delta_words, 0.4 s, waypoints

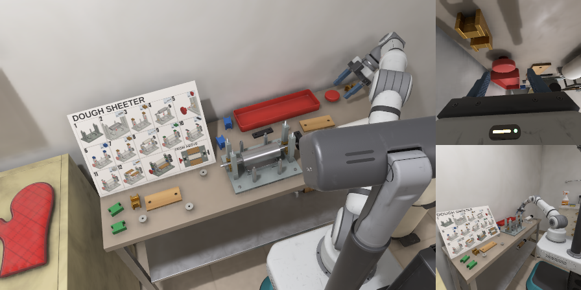R 396 880 1012, -69 71 -15, 22 0 -98, 76. Base. Camera 1697, -8 75 65, 99 10 0

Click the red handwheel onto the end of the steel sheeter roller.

R left 31 down 38 away 4 tipaway 0
